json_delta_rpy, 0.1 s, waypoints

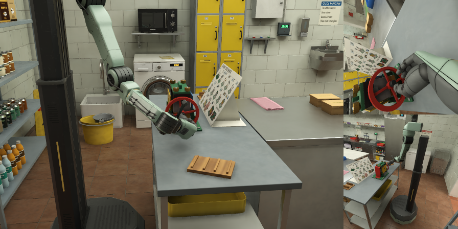R 491 -209 958, 1 100 0, 71 -1 -71, 30, tips 19 29 148, 31 79 150, 8 78 150, -13 50 71. Base. Camera 286 -1545 1460, 10 94 -33, 99 -11 0

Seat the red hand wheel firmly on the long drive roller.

{"arm": {"position": {"x": -0.4, "y": -21.3, "z": 20.6}, "rotation": {"roll": -0.4, "pitch": -0.3, "yaw": -0.1}, "grip": 0.34, "thumb": {"thumb_x": 0.5, "thumb_y": -3.0, "thumb_z": 0.5}, "index": {"index_x": -0.4, "index_y": 4.0, "index_z": -0.1}, "middle": {"middle_x": 0.0, "middle_y": 5.6, "middle_z": 0.0}, "ring": {"ring_x": 0.0, "ring_y": -0.8, "ring_z": 5.9}}}
